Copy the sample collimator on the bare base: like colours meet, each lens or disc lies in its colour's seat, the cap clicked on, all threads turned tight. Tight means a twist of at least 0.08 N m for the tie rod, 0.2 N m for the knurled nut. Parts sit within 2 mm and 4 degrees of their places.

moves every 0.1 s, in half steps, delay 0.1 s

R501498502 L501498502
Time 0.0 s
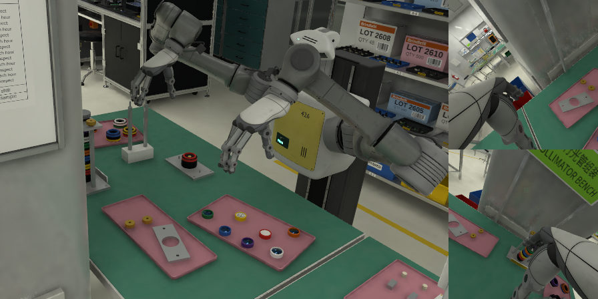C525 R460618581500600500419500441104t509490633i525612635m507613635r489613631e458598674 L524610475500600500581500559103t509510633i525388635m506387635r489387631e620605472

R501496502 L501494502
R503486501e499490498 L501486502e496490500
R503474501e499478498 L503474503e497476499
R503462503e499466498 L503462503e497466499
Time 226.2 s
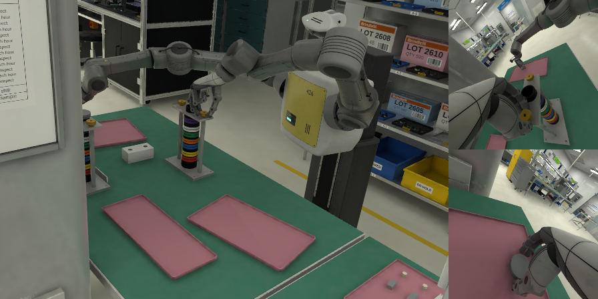C525 R368684656500600500400500507059t513514634i526588635m507589635r489543572e469615695 L497631594499600500593501464022t515470634i526431635m507431635r489453560e578558519

L504500499499440498500t499504500i500495500r500502505e479476536
L503500501500410500500i500496500r500503507
L501498504500400500500r500503507e457454578
L503498501498396501500i500499500r500501506
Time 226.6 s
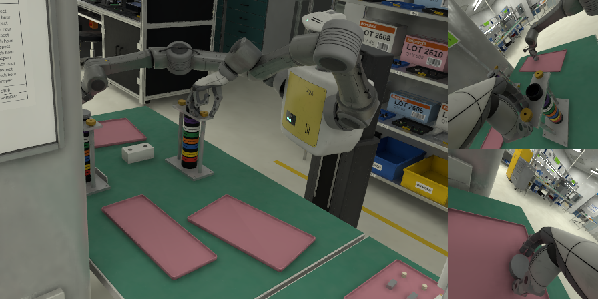C525 R368684656500600500400500507059t513514634i526588635m507589635r489543572e469615695 L497631593500600500600500500031t515473634i526426635m507425635r489455565e575554524

L502498499498396501500e453452607
L502498499498396501500
L504498500498398501500t500500501r500500501
L504498500497398499500e455482609
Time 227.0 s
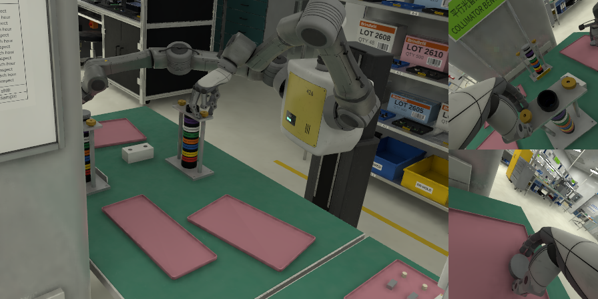C525 R368684656500600500400500507059t513514634i526588635m507589635r489543572e469615695 L497631594500600501574499568032t515474634i526425635m507425635r489456571e566544545

L504498499497396499500
L502498499497396499500
L503498501499398498500
L504500500499420498500
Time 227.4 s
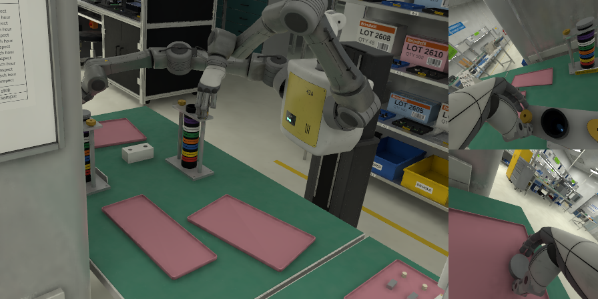C525 R368684656500600500400500507059t513514634i526588635m507589635r489543572e469615695 L497631594499600500509500600032t514474634i526425635m507425635r489456571e559542564

L504500500499458498500
hold
hold
hold
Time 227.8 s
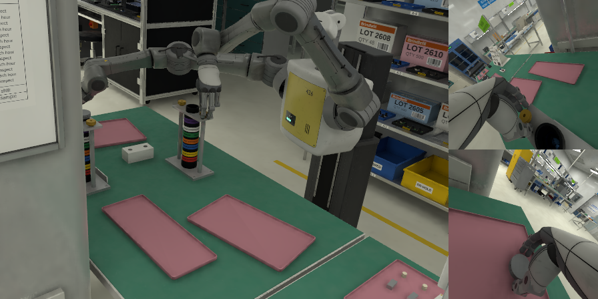C525 R368684656500600500400500507059t513514634i526588635m507589635r489543572e469615695 L497631594500600500472500596032t515474634i526425635m507425635r489456571e555543571

hold
hold
L501500497
hold
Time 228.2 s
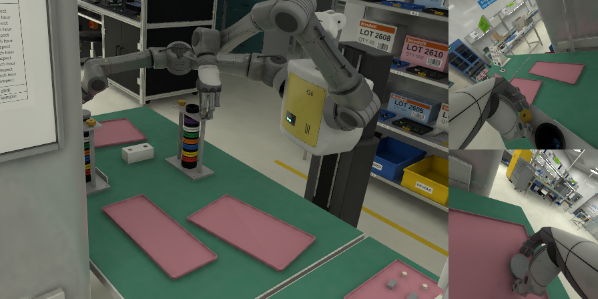C525 R368684656500600500400500507059t513514634i526588635m507589635r489543572e469615695 L497631594500600500473500596032t515474634i526425635m507425635r489456571e554543571

hold
hold
L504498499t501495500i500503500m500503500
Lt501494500i500504500m500505500
Lt501494500i500504500
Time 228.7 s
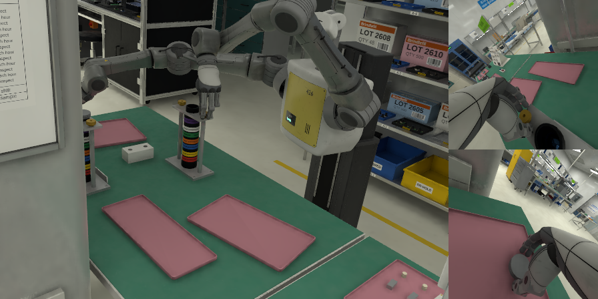C525 R368684656500600500400500507059t513514634i526588635m507589635r489543572e469615695 L497631594500600500473500596031t515473635i526426635m507426635r489456571e554544571

Lt500499499i500504500m500505500
L504500499t500500499i500504500m500505500
L504500499501506502500i500504500
L504498499501538502500t501490498i499502499m500502498
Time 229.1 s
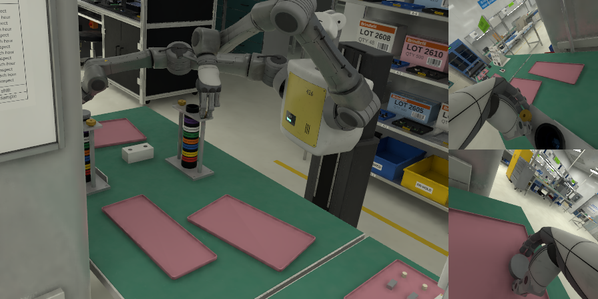C525 R368684656500600500400500507059t513514634i526588635m507589635r489543572e469615695 L497631594500600500473500596023t515471634i526431635m507432635r489456571e554544571

L502498499500574500500t502479495i498505498m500506497r500500497e522490462
L502498499500592500500t503470490i498510496m499511495
L503498497501596502500t503468488i498512496m499513494r500500497
L503498497501596502500t503469487i498514495m500515493r500500497
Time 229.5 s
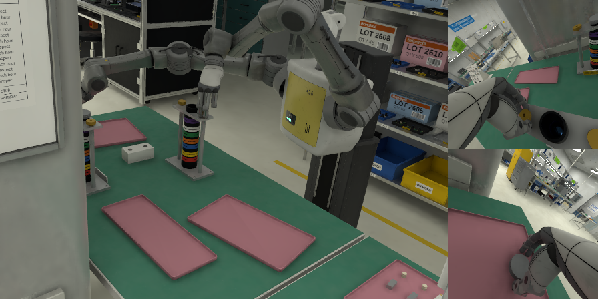C525 R368684656500600500400500507059t513514634i526588635m507589635r489543572e469615695 L497631594501600500516500599018t516467634i525433635m506433635r489456569e559542564

L502498495501598502500t503469488r500500497
L502498495500598500500t503470488m500514494r500500497e536526401
L503498497501598502500t503469488i499513495m499513494r500499497
L502498499501596502500t502471489i499512496m499509496r500499497
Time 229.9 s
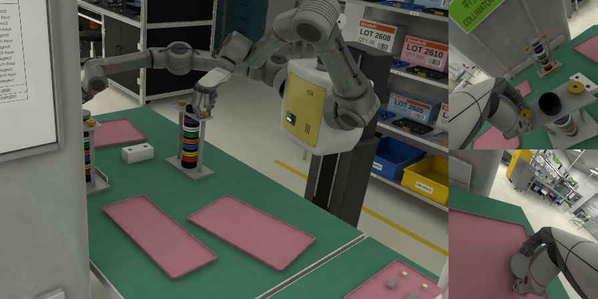C525 R368684656500600500400500507059t513514634i526588635m507589635r489543572e469615694 L497631594501600500575500566017t516468634i525433635m507435634r489456565e566544545

L501498497503598501500t502474490m500507497r500499497e540552400
L500498500503598501500t501476492m501505498
L500498504503592501500t500478492i498513496m501502499r500499498
L500498506503560501500t500480493i499511497m501499500
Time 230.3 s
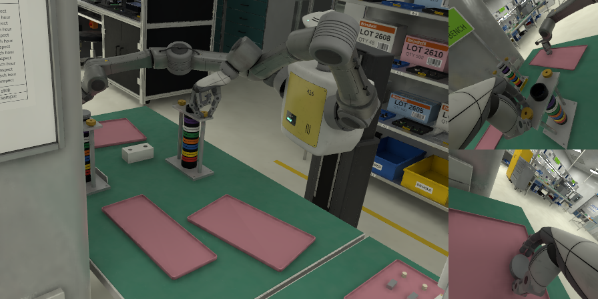C525 R368683655500600500400500507059t513514634i526588635m507589635r489543572e469615694 L498631593500600499600500504015t516466634i526430635m506439633r489455561e575553525

Lt499483494i499511497m500497501r500498499
Lt499484495m500497502
L501498508500502500500t499484495i498515496m500499501
Lt499483494i498515495m501501499
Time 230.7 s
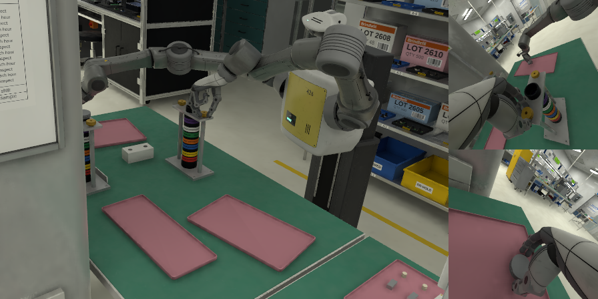C525 R368683656500600500400500507059t513514634i526588635m507589635r489543572e469615695 L497631593500600500598500478015t516465634i526430635m506437633r489453560e577557520

Lt499482494i498514496
L503498507502502499500t499483495i498512496m500501500
L503498507502516499500t499481494i498513496m500501500
L502498506500528500500t499480493e502506493
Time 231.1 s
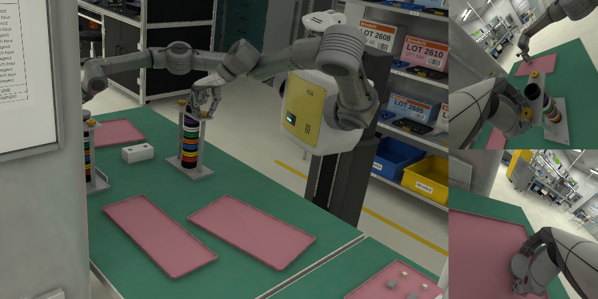C525 R368684656500600500400500507059t513514634i526588635m507589635r489543572e469615695 L497631593500600500597500477016t516466634i525431635m507437633r489453560e577557520

L502498506501522502500t499481493
Lt498481494
Lt498482494
Lt498481494
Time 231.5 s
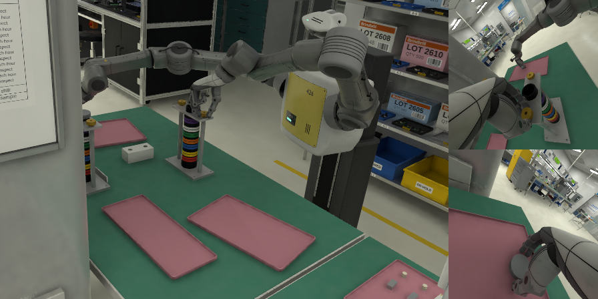C525 R368684656500600500400500507059t513514634i526588635m507589635r489543572e469615695 L497631593499600500593501464015t516466634i525430635m506437633r489453560e578558519

Lt498481494
Lt498482493
Lt498486496i499510497m500499500
L503496507t499495499i500503499m500499500
Lt500501500i500499500
hold
L504500505i500499500m500499500
Lt500500499i500499500
L503498503499494498500t500502500i500497500m500497500
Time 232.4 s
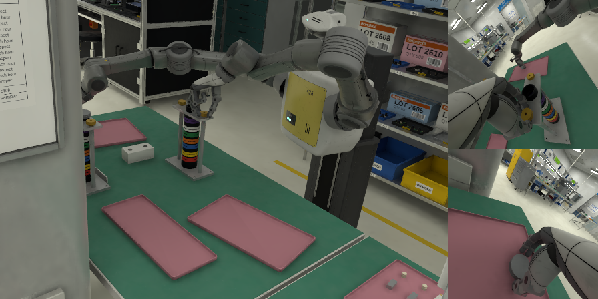C525 R368684656500600500400500507059t513514634i526588635m507589635r489543572e469615695 L497631593499600500593501464019t515468634i525429635m506436634r489453560e578558519

L503498503499464498500t499506500i500494500m501490501r500502503
L503498503500428500500i500496500m501488501r500503507
L503498503500410500500t499503500i500499500m501489501r500503507e465464560
L500500500500406500500m500497501r500501506
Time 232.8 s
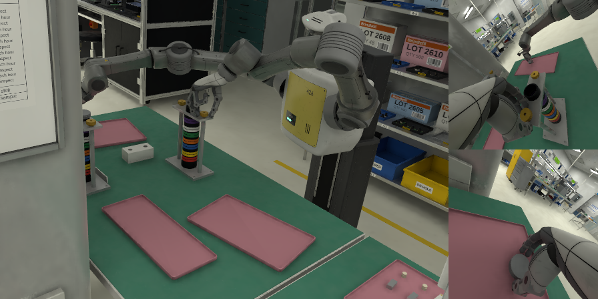C525 R368684656500600500400500507059t513514634i526588635m507589635r489543572e469615695 L497631594500600500599500488031t515473634i525424635m507427634r489455563e576555522

L500498500498404501500r500500504e455454591
L502498499498410501500m500502500r500500503
L502498499498442501500r500500502
L504498499498476501500m500501500
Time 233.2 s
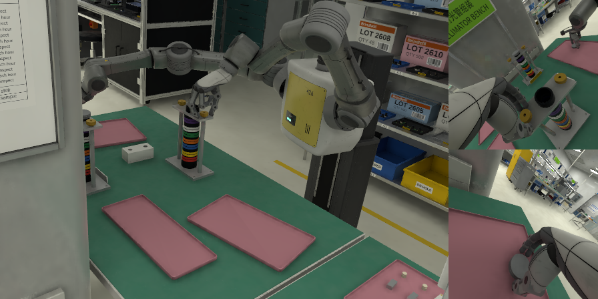C525 R368684656500600500400500507059t513514634i526588635m507589635r489543572e469615695 L497631594500600501586500551033t515474634i525425635m507424635r489456570e569546539

hold
L503500497
Li500502500m500501500
L502498499t501496500i500505500m500505500
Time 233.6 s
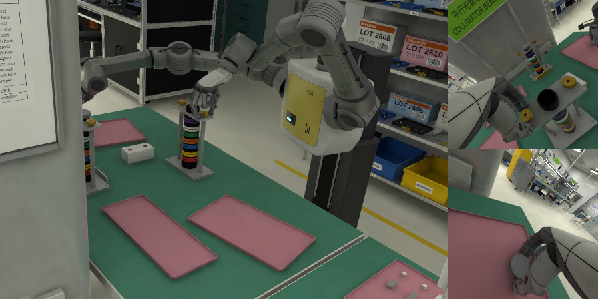C525 R368684656500600500400500507059t513514634i526588635m507589635r489543572e469615695 L497631593500600500580500560032t515474634i525425635m507425635r489456571e567545542

L502496499t501493500i500505500
L504498499t501495501i500505500m500505500
Lt500502500i500505500m500505500
L502500499t500495498i500502499m500502499
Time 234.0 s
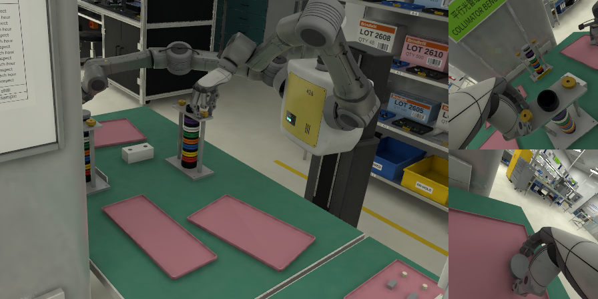C525 R368684656500600500400500507059t513514634i526588635m507589635r489543572e469615695 L497631594500600500580500560024t515470634i525431635m507430635r489456571e567545542

L502500499500506500500t501483495i499507497m500506497r500500498
L502500499500532500500t502482495i499507497m500505497r500500497e512514468
L504498499500562500500t501485496i499506498r500500497
L503498497500578500500t501483495i499507498m500506498r500500497
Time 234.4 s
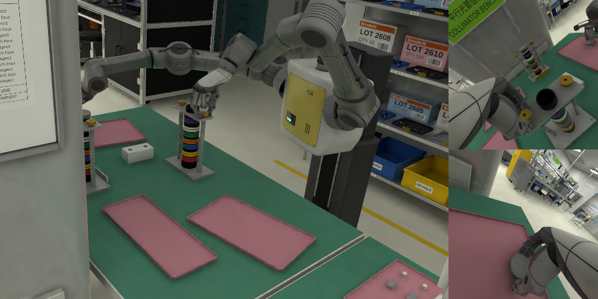C525 R368684656500600500400500507059t513514634i526588635m507589635r489543572e469615695 L497631594500600500585500553019t516468634i525433634m507433634r489456569e568546540

L501498497503582501500t501480494i498510497m500507497r500500497e531544422
L501498502503582501500t501481494r500500497
L501498504501576502500t501478493i498513496r500499497
L503498501501550502500t502475491i499515495m500506497r500499497
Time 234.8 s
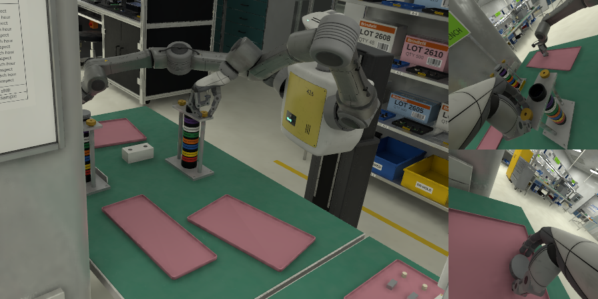C525 R368683656500600500400500507059t513514634i526588635m507589635r489543572e469615694 L497631593500600499600500499018t516468633i525431635m507436633r489456565e575554525

Lt502472489i498516494m500508497r500499497
Lt502473489i498517494r500499497
Lt502473489m500506497
Lt501473489r500499499
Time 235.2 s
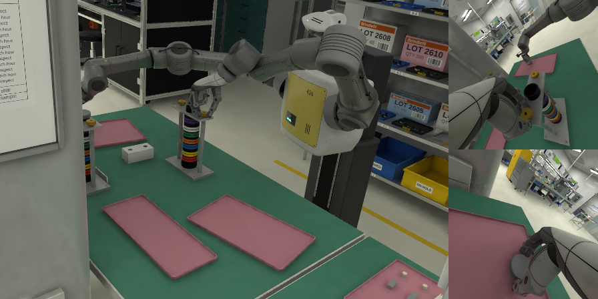C525 R368684656500600500400500507059t513514634i526588635m507589635r489543572e469615695 L497631593499600500597501477015t516466633i525431635m507437633r489455561e577557520

Lt501474490m500505497
Lt501481493i498512496m500504498
L502496506t500493498i499504499m500501500
Lt500501500i500499500m500500501
Lm500499500
Li500499500
L503496503t500499499i500499500m500499499
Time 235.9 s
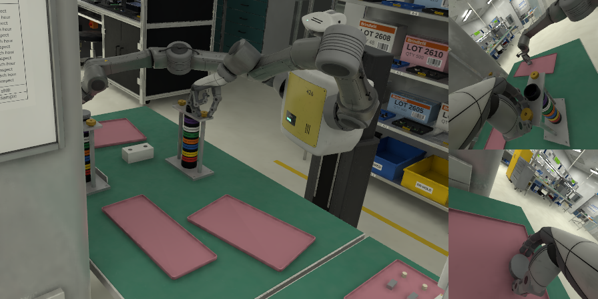C525 R368684656500600500400500507059t513514634i526588635m507589635r489543572e469615695 L497631593499600500597501477019t515469634i526430635m506436633r489454560e577557520

Lt500501500i500497500m500497500
Lt499506500i500494500m500491501r500502503
L503496501500496500500t499507500m501488501r500502506
L502486499500482500500t499505500m501490501r500503507
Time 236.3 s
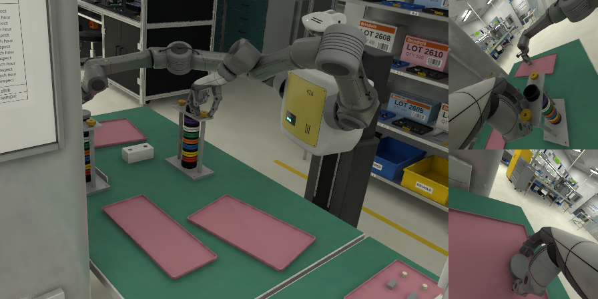C525 R368684656500600500400500507059t513514634i526588635m507589635r489543572e469615695 L497631594499600500597501477029t515473634i526426635m506429634r489455562e577557520

L501474502500466500500m500496501r500501506e496472529
L490462514500456500500t500500501m500500501r500500505e485458551
L478460532500452500500
L461474551500452500500
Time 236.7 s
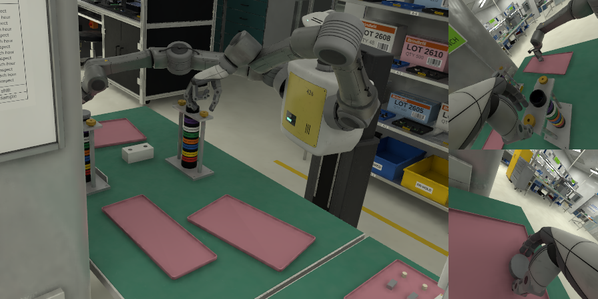C525 R368683656500600500400500507059t513514634i526588635m507589635r489543572e469615695 L495625596500600500600500502036t514476634i526424635m507423635r489457570e576551526

L448494562500452500500
L445508563498452501500e423484614
L451514559498452501500e432490615
L461512551498452501500
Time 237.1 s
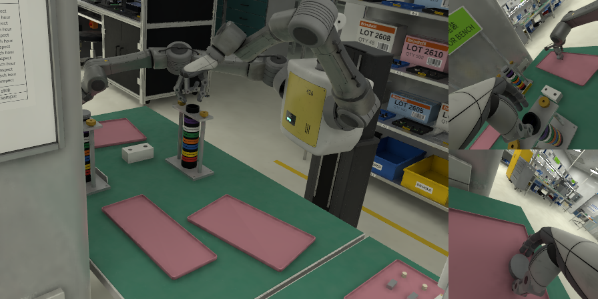C525 R368684656500600500400500507059t513514634i526588635m507588635r489543572e469615695 L484624608500600500593500536036t514476634i526424635m507423635r489456571e564545546

L470510539501454502500
L478508527501462502500
L487506516498472501500
L496502506498486501500
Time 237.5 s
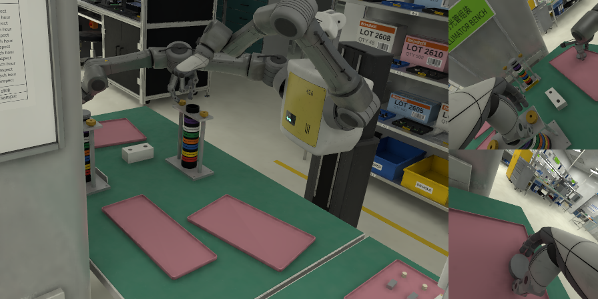C525 R368684656500600500400500507059t513514634i526588635m507589635r489543572e469615695 L478627616500600500578499562036t514476634i526424635m507423635r489456571e554545565

hold
L504496499501500502500
hold
hold
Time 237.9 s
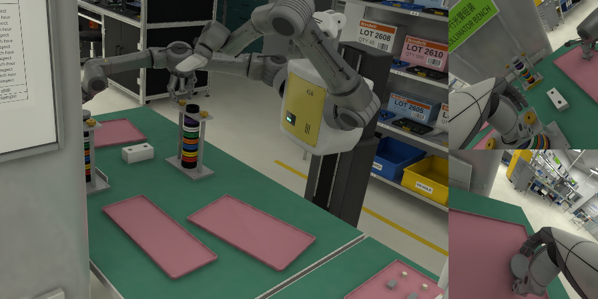C525 R368684656500600500400500507059t513514634i526588635m507589635r489543572e469615695 L478627616500600500576500566036t514476634i526424635m507423635r489456571e553546568

hold
L503508501t500497499
L503516501t501493499i499502500m500503500r500500499
L504516499t500498500i499500500m500501500r500500501
L507512497t500495499i500503499m500503499r500500499
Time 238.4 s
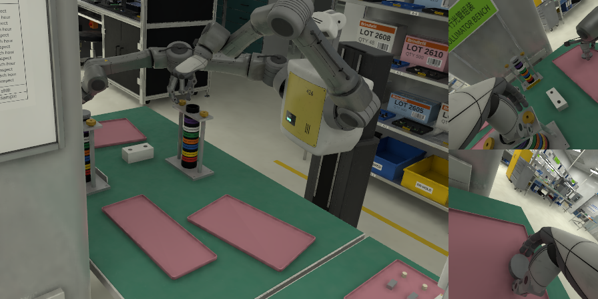C525 R368684656500600500400500507059t513514634i526588635m507589635r489543572e469615695 L477629617500600500576500565032t515473634i526424635m507424635r489456571e552546568

L530506495t500503500i501500500m499500500r500500501
L544500497e515486494
L509496529i500499501m500499501e493500528
L462496557i499504500e464524558
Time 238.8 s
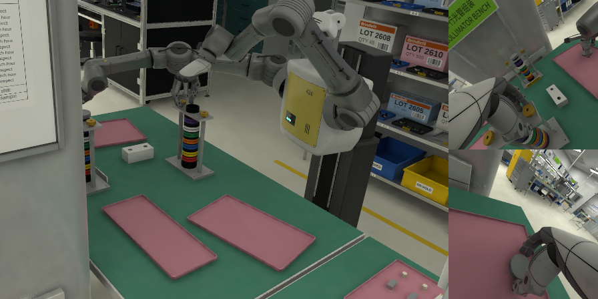C525 R368684656500600500400500507059t513514634i526588635m507588635r489543572e469614695 L482631616499600500576500565033t515473634i527421636m506425635r489456571e554545567

L438500529i499508499e460532536
L449500478m501506498
L496498433i500501500
L545496426i500499500
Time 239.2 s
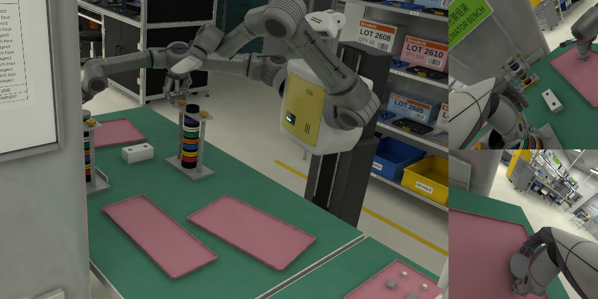C525 R368684657500600500400500507058t513514634i526588635m507588635r489543572e469615695 L472631620500600499576500565033t515474634i525426635m507424636r489456572e549549573

L568498464
L558498519t502491500e514484510
L506500568t500497500e483502558
L457500578t500499500e459522573
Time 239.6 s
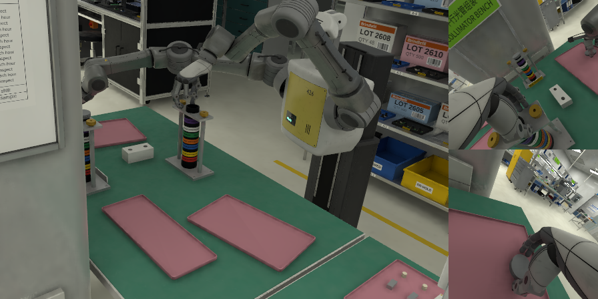C525 R369683655500600500400500507059t513514634i526588635m507589635r489543572e469615694 L482630613499600501576500566033t514474634i525425635m507425635r489456572e554545565

L438500534i501506499
L450498476
L499496430i500501500m500502500
L540496425
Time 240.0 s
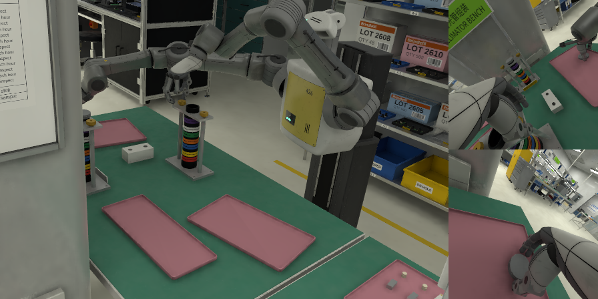C525 R368684657500600500400500507059t513514634i526588635m507588635r489543572e469614695 L472631620500600499576500566032t515473634i526425635m507424635r489456572e549549573

L542498469
L517498522500494500500t502490499e495498532
L501502538499458498500t501497500e479502580
L499504522499420498500e471510600
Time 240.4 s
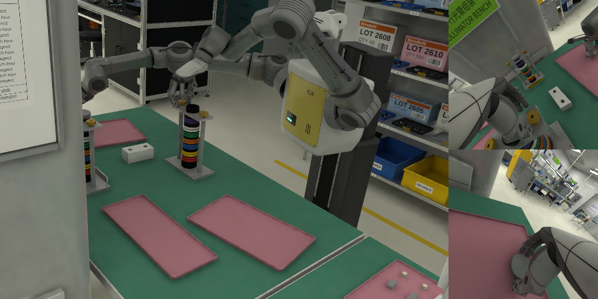C525 R369683655500600500400500507059t513514634i526588635m507589635r489543572e469615694 L478630613500600501574500567033t515474634i526425635m507425635r489456572e552546567

L502500506500400500500t500501500
L504498499498396501500t500501500e450552568
L504498499498396501500e429586528
L503502497500402500500e430594511
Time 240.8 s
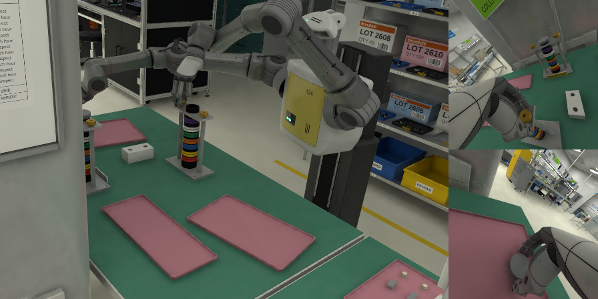C525 R368684656500600500400500507059t513514634i526588635m507589635r489543572e469615695 L477631617499600501520500598032t515474634i526425635m507425635r489456572e546550585

L503502497499436498500
L506500498499474498500m500499500
hold
L508500499500498500500m499498501
